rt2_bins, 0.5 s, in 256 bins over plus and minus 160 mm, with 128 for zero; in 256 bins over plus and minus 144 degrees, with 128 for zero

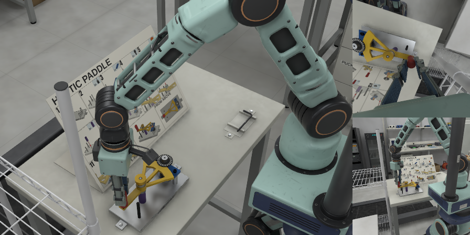R 372 293 118, 1 1 -100, -43 90 0, 23. Base. Camera -88 796 1008, 38 -62 -69, -86 -52 0

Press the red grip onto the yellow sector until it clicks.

0 128 128 144 128 128 128 255 128 128 128
